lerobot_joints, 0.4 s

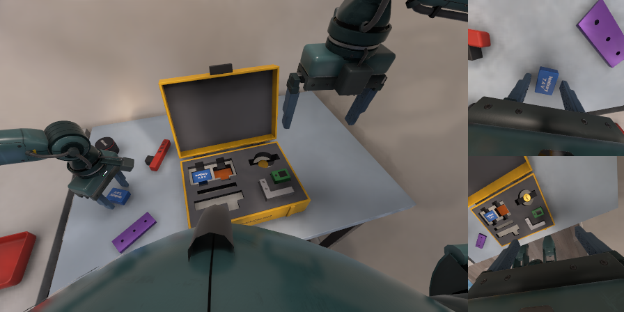R joints 112 50 -92 118 -70 96 -111, 374 -183 274, 0 0 -100, 0 -100 0, 110. L joints 95 61 -122 111 -98 64 -56, 397 292 23, -1 0 -100, -95 30 1, 58. Torso joints 436. Base. Head -5 50. Camera 106 -6 509, 63 -5 -77, -8 -100 0
{"right_j1.pos": 112.2, "right_j2.pos": 50.0, "right_j3.pos": -92.0, "right_j4.pos": 118.0, "right_j5.pos": -70.4, "right_j6.pos": 96.5, "right_j7.pos": -111.1, "right_grip.pos": 100, "left_j1.pos": 95.4, "left_j2.pos": 60.7, "left_j3.pos": -122.0, "left_j4.pos": 111.5, "left_j5.pos": -97.8, "left_j6.pos": 63.9, "left_j7.pos": -55.7, "left_grip.pos": 53, "t1.pos": 436.1, "forward.pos": 0.0, "left.pos": 0.0, "turn_left.pos": 0.0, "pan.pos": -4.6, "tilt.pos": 50.5}

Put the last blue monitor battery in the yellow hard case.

{"right_j1.pos": 112.3, "right_j2.pos": 50.0, "right_j3.pos": -91.9, "right_j4.pos": 117.9, "right_j5.pos": -70.2, "right_j6.pos": 96.6, "right_j7.pos": -111.2, "right_grip.pos": 100, "left_j1.pos": 95.1, "left_j2.pos": 61.0, "left_j3.pos": -121.5, "left_j4.pos": 111.5, "left_j5.pos": -98.0, "left_j6.pos": 64.1, "left_j7.pos": -55.9, "left_grip.pos": 53, "t1.pos": 433.9, "forward.pos": -0.1, "left.pos": 0.1, "turn_left.pos": 0.0, "pan.pos": -4.6, "tilt.pos": 50.5}
